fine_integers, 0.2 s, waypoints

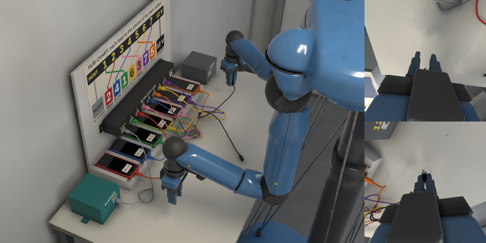R 459 -481 837, 0 1 -100, -56 -83 0, 10. L 370 263 892, 0 0 -100, 1 -100 0, 27. Base. Camera -80 1157 2106, 32 -68 -66, -90 -44 1
45906,-48078,83702,-29992,9204,51,976,37030,26278,89239,31379,103,48,2675,0,0,0

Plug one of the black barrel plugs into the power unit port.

48672,-49860,83770,-30964,5076,62,25,37020,26291,89238,31382,103,44,2675,-1,9,0
